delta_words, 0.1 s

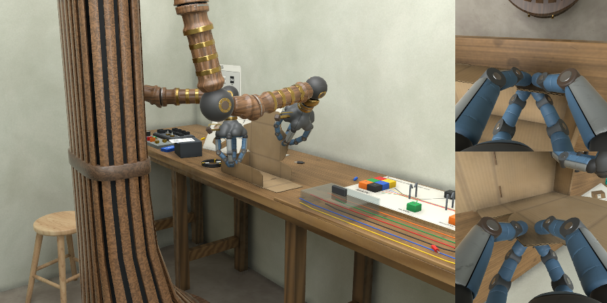R 227 424 1978, -31 78 55, 30 -46 83, 22, tips 0 -21 179, 21 0 179, 0 21 179, -21 0 179. L 15 538 2041, 4 98 -19, -98 7 16, 3, tips 0 14 177, 14 2 176, 1 -9 178, -9 0 178. Base. Camera 594, 0 23 97, 100 1 0

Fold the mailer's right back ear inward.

R right 4 away 1 tipaway 4 ccw 10 tipright 4 close 1t500500500i499500500m500500500r500500500 L left 1 down 5 tipaway 0 close 3t496483489i487487492m497535472r536507470 B500500500
